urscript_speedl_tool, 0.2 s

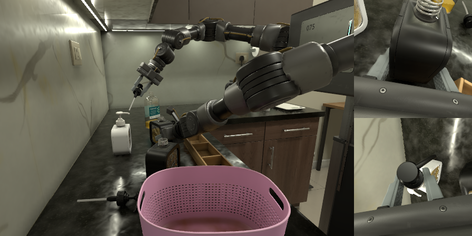R -180 100 904, -61 77 -19, 71 63 30, 33. L -57 285 809, -50 44 75, 83 0 55, 64. Camera 331, -1 25 97, 100 3 0

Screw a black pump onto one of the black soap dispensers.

speedl(in_tool([-0.091, -0.039, -0.141, 0.24, -0.12, -1.67]), a=5) # right
rq_move(255) # right
speedl(in_tool([0.000, 0.000, 0.000, 0.00, 0.00, 0.00]), a=5) # left
rq_move(131) # left
